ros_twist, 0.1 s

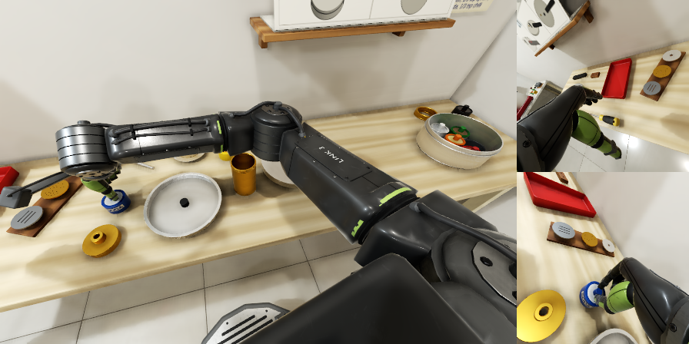R 498 157 50, 4 2 -100, 91 42 4, 3, tips 15 33 124, 17 57 125, 7 44 68, -10 40 60, -21 40 55. L 384 425 195, 3 1 -100, -89 -46 -3, 96, tips 15 12 123, 21 -106 124, 4 -106 125, -13 -107 122, -28 -104 102. Base. Camera 92 -31 451, 59 -29 -75, -44 -90 0

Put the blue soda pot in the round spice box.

right_twist: {linear: {x: 0.000, y: -0.004, z: 0.063}, angular: {x: 0.00, y: 0.00, z: 0.00}}
right_gripper: {position: 0.000}
right_thumb: {thumb_x: 0.000, thumb_y: 0.000, thumb_z: 0.000}
right_index: {index_x: 0.000, index_y: 0.000, index_z: 0.000}
right_middle: {middle_x: 0.000, middle_y: 0.001, middle_z: -0.014}
right_ring: {ring_x: 0.000, ring_y: 0.005, ring_z: -0.013}
right_little: {little_x: 0.000, little_y: 0.000, little_z: 0.000}
left_twist: {linear: {x: 0.000, y: 0.000, z: 0.000}, angular: {x: 0.00, y: 0.00, z: 0.00}}
left_gripper: {position: 0.096}
left_thumb: {thumb_x: 0.000, thumb_y: 0.000, thumb_z: 0.000}
left_index: {index_x: 0.000, index_y: 0.000, index_z: 0.000}
left_middle: {middle_x: 0.000, middle_y: 0.000, middle_z: 0.000}
left_ring: {ring_x: 0.000, ring_y: 0.000, ring_z: 0.000}
left_little: {little_x: 0.000, little_y: 0.000, little_z: 0.000}
cmd_vel: {linear: {x: 0.000, y: 0.000}, angular: {z: 0.00}}
